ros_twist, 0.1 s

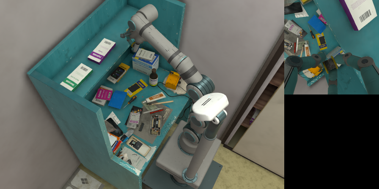R 540 -176 556, 34 -4 -94, 45 -87 20, 27, tips 0 -25 179, 16 9 176, -21 16 180. Camera -73 701 1677, 29 -46 -84, -85 -53 -1

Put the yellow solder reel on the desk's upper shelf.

twist: {linear: {x: 0.056, y: -0.045, z: 0.033}, angular: {x: 0.00, y: -0.07, z: -0.19}}
gripper: {position: 0.012}
thumb: {thumb_x: 0.000, thumb_y: 0.000, thumb_z: 0.000}
index: {index_x: 0.000, index_y: 0.000, index_z: 0.000}
middle: {middle_x: 0.000, middle_y: 0.000, middle_z: 0.000}
